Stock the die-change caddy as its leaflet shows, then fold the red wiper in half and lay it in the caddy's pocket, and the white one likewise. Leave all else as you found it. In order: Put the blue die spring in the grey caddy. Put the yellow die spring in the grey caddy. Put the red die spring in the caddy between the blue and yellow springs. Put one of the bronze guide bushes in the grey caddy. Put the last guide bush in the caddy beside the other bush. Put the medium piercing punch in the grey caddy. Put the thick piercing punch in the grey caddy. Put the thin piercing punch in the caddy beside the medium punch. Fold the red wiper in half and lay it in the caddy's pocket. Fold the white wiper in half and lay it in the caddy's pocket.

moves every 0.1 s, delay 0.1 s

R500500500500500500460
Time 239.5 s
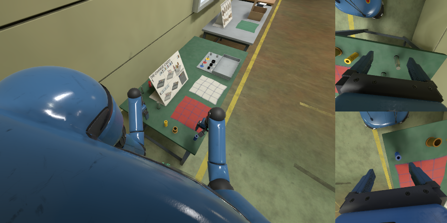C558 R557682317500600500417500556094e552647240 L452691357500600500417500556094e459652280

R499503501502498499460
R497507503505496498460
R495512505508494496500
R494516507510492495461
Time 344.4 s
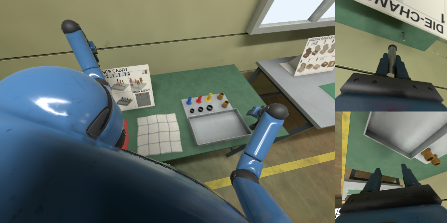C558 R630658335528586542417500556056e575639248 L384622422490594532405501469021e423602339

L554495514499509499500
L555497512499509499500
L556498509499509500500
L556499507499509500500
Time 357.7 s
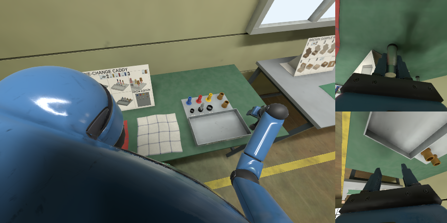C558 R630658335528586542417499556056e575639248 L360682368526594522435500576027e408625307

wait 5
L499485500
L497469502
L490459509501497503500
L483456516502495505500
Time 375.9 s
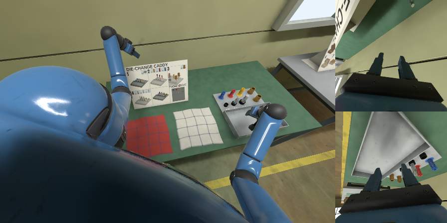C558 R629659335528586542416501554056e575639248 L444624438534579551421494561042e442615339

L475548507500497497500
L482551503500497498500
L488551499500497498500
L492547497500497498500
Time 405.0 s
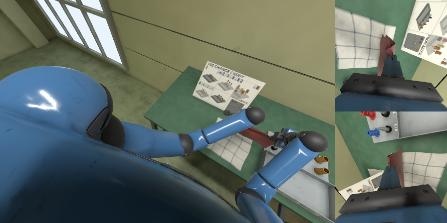C558 R644659299525590536450544425003e578645231 L603659327525590536550456575002e516633283

B499461499
B499456499
B499453499
B498450499
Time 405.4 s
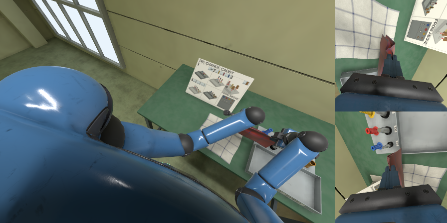C558 R644660299524590536450544425003e575645233 L602660327524590537550456575002e513633285

B498447499
B499445499
B499445499
B499445498
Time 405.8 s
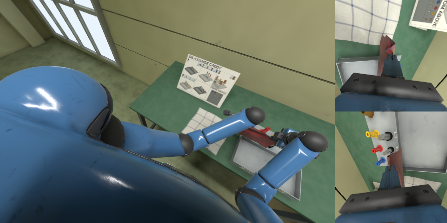C558 R644660299524590536450544425003e575645233 L602660327524590537550456575002e513633285

B498447498
B499450499
B499454499
B499458499
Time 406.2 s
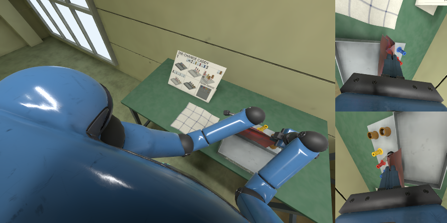C558 R643660300524590536450544425003e575645233 L602660327524590537550456575002e513633285

B499464499
B499470499
B499477499
B500484500
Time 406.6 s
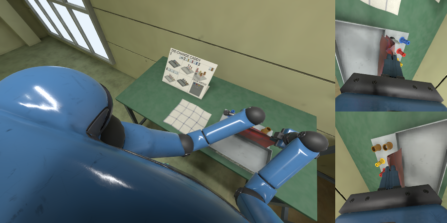C558 R643660300524590536450544425003e575645233 L602660327524590537550456575002e513633285

B500492500
hold
hold
hold
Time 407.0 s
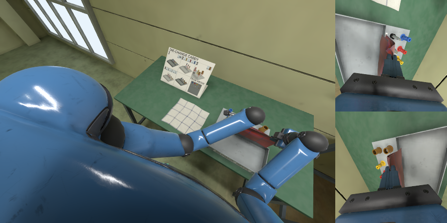C558 R643660300524590536450544425003e577645231 L602660327524590537550456575002e515633284

hold
hold
hold
hold
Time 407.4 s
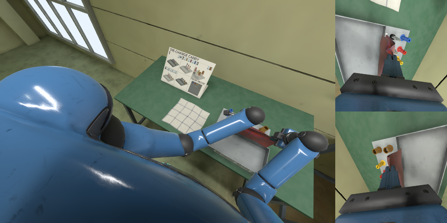C558 R644660299524590536450544425003e577645231 L602660327524590537550456575002e515633284

hold
hold
R501512503498500501500 L501512503498500501500
R503526505496500502500 L503526505496500503500
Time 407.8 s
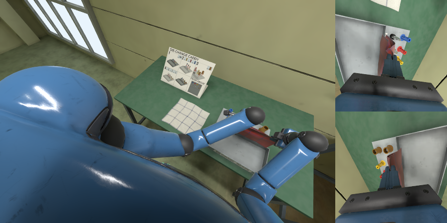C558 R644660300524590536450543425003e577645231 L602660327524590536550456575002e516633284

R502534503495499503500 L502535502495500503500
R498537497495499504500 L498537497494500503500
R491534487495500503500 L491535487494500504500
R485530478495500503500 L485529478495500503500
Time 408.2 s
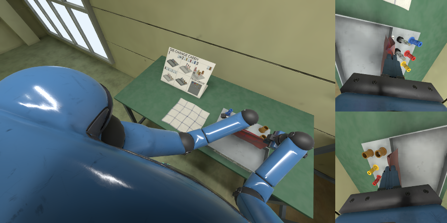C558 R643676299519594529448534422003e577645231 L602676327519594529552466578002e515632285

R483527474495500503500 L482527474495500503500
R483527474495500503500 L482528474495500503500
R484528475495500503500 L484529475495500504500
R485529476495500504500 L485529476495500504500
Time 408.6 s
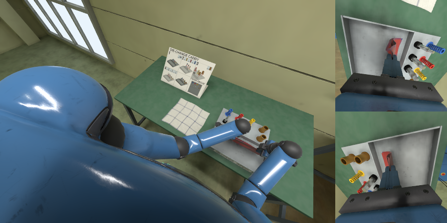C558 R637688289515596522447526419003e571649225 L595688317515597521553474581002e511637282

R485529476494500504500 L485529476495500503500
R484528476494500503500 L484529476495500503500
R485524478496500502500 L485524479495500503500
R488520482497500502500 L488519482496500502500
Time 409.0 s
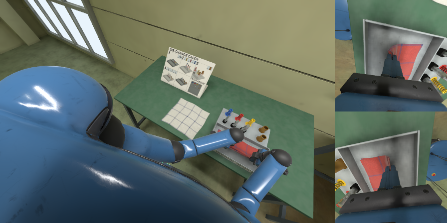C558 R629701278510599514446517418003e564651219 L588701306509599514554483582002e505641278

R493511490498500502500 L493511490498500501500
hold
hold
hold
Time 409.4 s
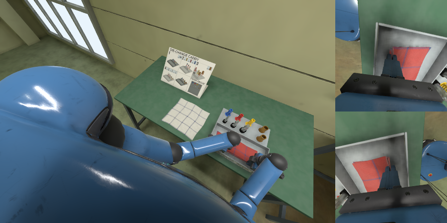C558 R627705275508599512446514417003e562652216 L585705302508599512555486583002e503642277

R500500500
R500499499500500500519 L500499500500500500519
L500498499
R501498500
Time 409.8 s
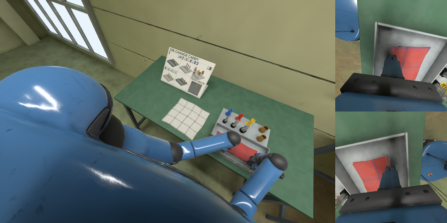C558 R627705275508599512446514417003e562652216 L586705303508599512555486583002e503642277

R501498500 L500498500
R500497500
R500496499499501500500 L501497500
R499491499 L500493499
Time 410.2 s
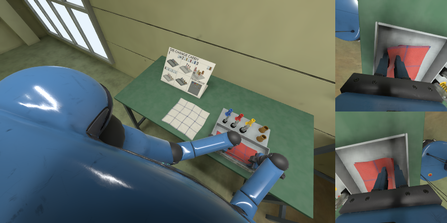C558 R627704275508599512445514417022e562652216 L585704302508599512555486583021e503642277

R499482499 L499485498
R499475499501500499500 L499479498
R500471500504500497500 L500474499502500499500
R499469505507500496540 L499469503505500497500
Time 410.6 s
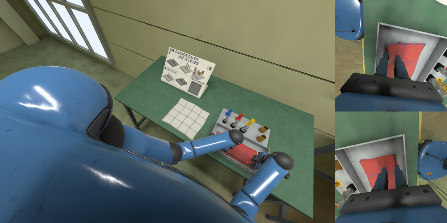C558 R627695274509599513445516418022e562652217 L585697302508599512555485583021e503642277

R494467513509500494500 L498464509510500494500
R485473523508500495500 L491469518510500494540
R473488531503500499500 L477484529504500498500
R466501536498501502500 L466498538499501501500
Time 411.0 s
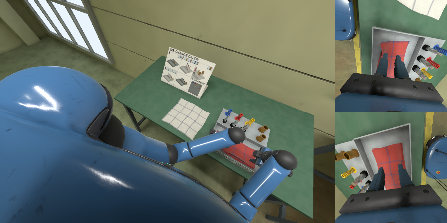C558 R623683282516596523446528420046e559652216 L583684308516596523553472580021e499644276

R463505538496501502500 L464504540497501502500
R463505538496501503500 L463505540496501503500
R463505536496501503500 L463505538496501503500
R464504535497500503500 L464504538496501503500
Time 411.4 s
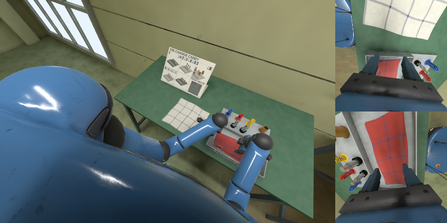C558 R607685298513598517444522420062e559651221 L567685325513597518555478580061e490647280

R463504535497500503500 L463505538496500503500
R463504536496501503500 L463505538497500503500
R463504537496501503500 L463505538497501503500
R463504537497501503500 L463504538496501503500
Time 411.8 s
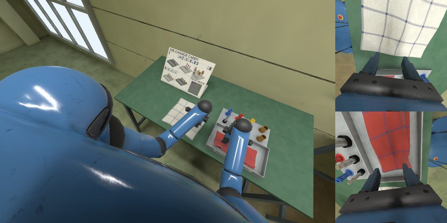C558 R591687314509599511443515419062e560649233 L551687342509599512557485581061e485648286

R463504536497501503500 L463504539496501503500
R463504536497500503500 L464504538497501503500
R464504536497500503500 L464504538497501503500
R464504535497501503500 L464504538497500503500
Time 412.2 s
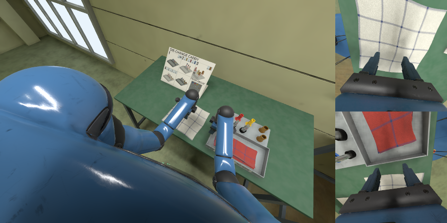C558 R574690330505600506442508419062e558643247 L535689359505600506559492581061e483647293

R464503535497501503500 L464504537497500503500
R468505532497501503500 L467506533497501503500
R475508525497500502500 L474508527497501503500
R483512516498500501500 L482512518
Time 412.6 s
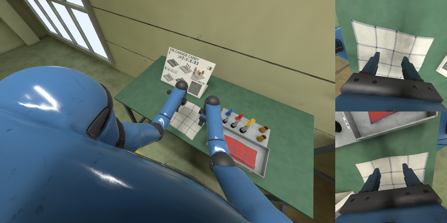C558 R560692345501600500440501420062e554633263 L520692374501600501560499580061e481643303

R490517508500500501500 L491517510
R496517503 L496517504
hold
L500501499
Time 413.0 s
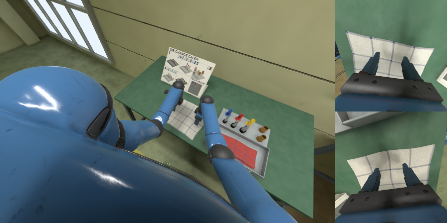C558 R556699348500600499440500420062e553628270 L516698378500600500560500580061e481641307

L500500499
hold
R501505499 L501505500
R502516499 L502515499
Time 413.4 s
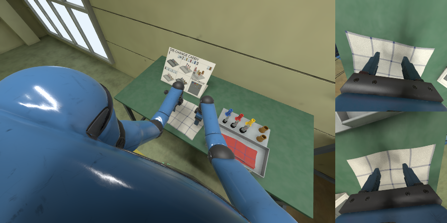C558 R556699348500600500440500420062e553628270 L516699378500600500560500580061e481642307

R503522499 L503521498
R503520499 L503520498
R501516500 L502516500
R500512500 L500512500
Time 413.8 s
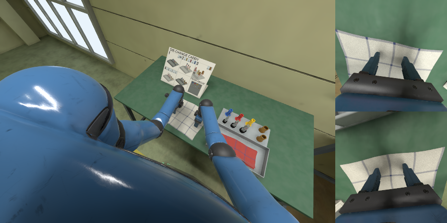C558 R557707348500600500440500420062e553626271 L517707378500600500560500580061e481641307

R500507500500500500489 L500507500500500500489
R500503500 L500503500
R500504499500500500490 L500503500500500500490
L500504500
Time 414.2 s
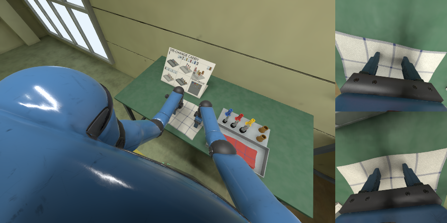C558 R557710349500600500440500420057e554624274 L518710379500600500560500580061e482641308

R500504499500500500490 L500504500500500500490
R500504500500500500490 L500503500500500500490
R500504500499500500490 L500503500499500500490
L500504500499500500490
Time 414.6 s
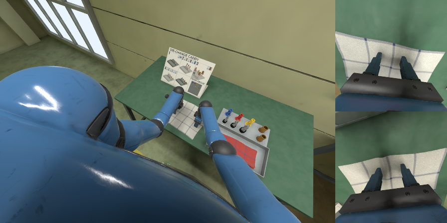C558 R557710349500600500440500420052e553624274 L517710378500600500560500580050e482641308

L500504500500500500490
R500504499500500500490 L500503500500500500490
R500503499500500500490 L500503500499500500490
R500503499500500500490 L500502500500500500490
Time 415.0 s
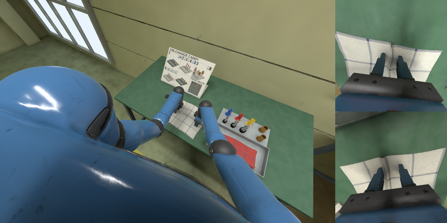C558 R557709349500600500440500420042e553624274 L518710378500600500560500580033e482641308

R500502499 L499502500500500500490
R501502499500500500490 L499501500500500500490
R501501499500500500490 L500501500500500500490
R501501500500500500490 L500501500500500500490
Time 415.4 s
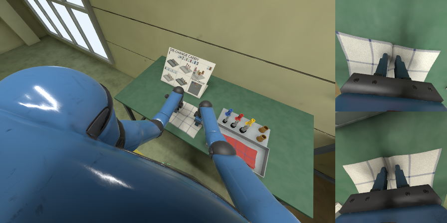C558 R557709348500600500440500420024e553624273 L517709378500600500560500580021e481641307

R500501500499500500490 L500501500499500500490
R500501500500501500492 L500501500499500500493
R500501500500500500493 L500501500500500500494
R501501499
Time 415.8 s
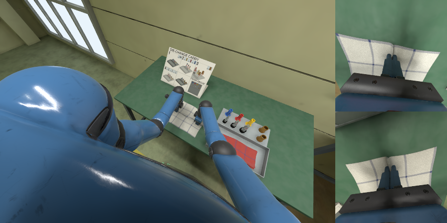C558 R557709348500600500440500420004e553624273 L517709378500600500560500580002e481641308

R501501499500500500495
hold
hold
R501490499 L500490500
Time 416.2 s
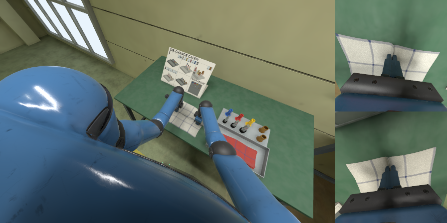C558 R557709348500600500440500420003e553624273 L518709378500600500560500580002e481641307

R501479499 L500478500
R500474500 L500473500
R500476499 L499476499
R500485499 L499486499
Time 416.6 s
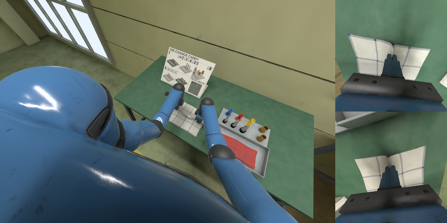C558 R557701348500600500440500420003e553628270 L517701378500600500560500580002e481641307

hold
hold
R500500501
hold
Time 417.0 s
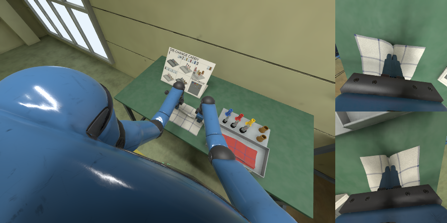C558 R557699348500600500440500420003e553628269 L517699378500600500560500580002e481641306

L500499500
R500498499500500499500 L500497500
R500486500503500497500 L500486500504500498500
R500472501508500494500 L500471500508500495500
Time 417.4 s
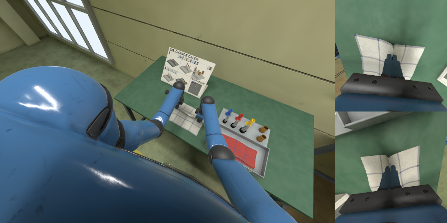C558 R557698348501600500440501420003e553628269 L517697378500600501560499580002e481641307

R500459499511500492500 L500459499511500492500
R499451498512500491500 L500451498512500490500
R501447497513500490500 L501447497513500490500
R504448495514500489500 L504448495514500490500
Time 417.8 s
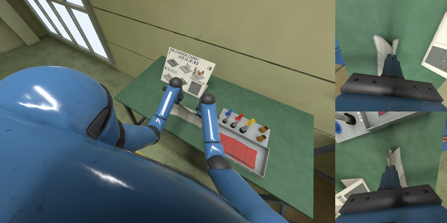C558 R557679348513598517441521422003e550636260 L518679378513598517559478578002e477645300

R512454488513500490500 L512454488513500491500
R521461479511500491500 L521462478511499492500
R530474470507499495500 L529475468507499495500
R536487463 L535487462
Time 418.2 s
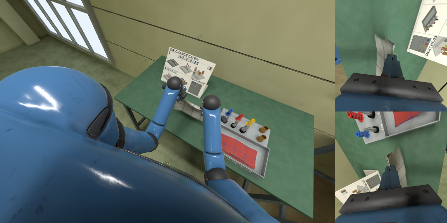C558 R564660341525590534446543427003e549642250 L524660370525590535554457573002e475648292

R539496460500499499500 L538495459500499499500
R539500460 L537500459
R538501460 L536501459
R537501460500499500500 L536501459500499500500
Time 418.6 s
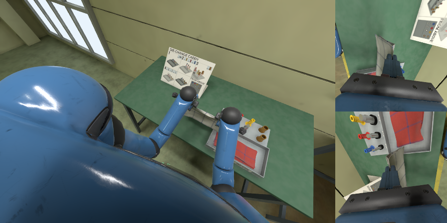C558 R580658323526590536447544427003e554648237 L539658353525590536552456573002e477650285

R537501460 L537501459
R538501460 L537501459
R538501460 L537501459499499500500
R538501460499499499500 L537501459
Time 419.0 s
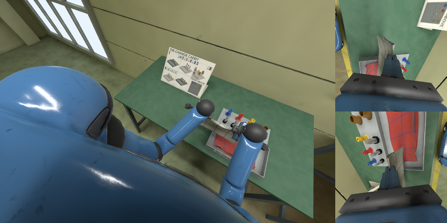C558 R597659306525590536448544427003e557651225 L556659334525590536552456574002e482650280

R538501460 L537501459
R537501461500499500500 L536501459
R537501460 L536501459500499500500
R537502460 L536501459
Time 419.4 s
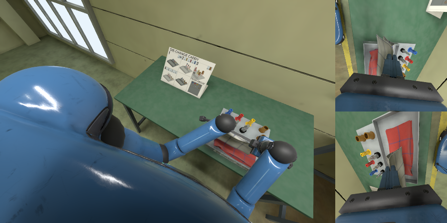C558 R613659288524590536449544426003e557652217 L572659316524590536551456574002e490648276

R532508463498499500500 L531507462498499500500
R524516468497499501500 L524516467497499501500
R514527482495500503500 L514527481495500503500
R506536497493500504500 L505536496493501504500
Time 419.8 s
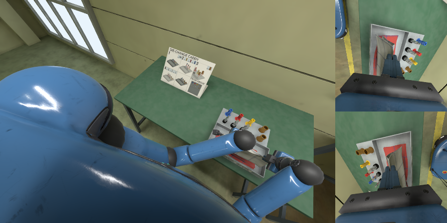C558 R625665273522591534449541424003e557653213 L584665301522591535550459576002e498645272

R507537511493500503500 L506537511493500504500
R512533521494500503500 L512533521494500503500
R516530525495500503500 L516530526494500503500
R517529525495500503500 L517530525495500503500
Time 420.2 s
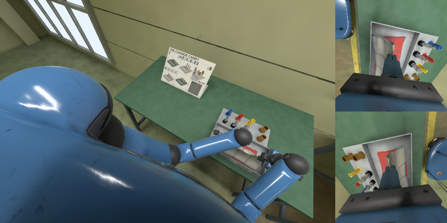C558 R630680278517595525447530420003e561652215 L589680306516595525552470580002e502643274

R516529524495500503500 L516530524495500503500
R515529524496500503500 L515529524495500503500
R514528524496500503500 L515528525495501502500
R514527523495500503500 L515527524495501502500
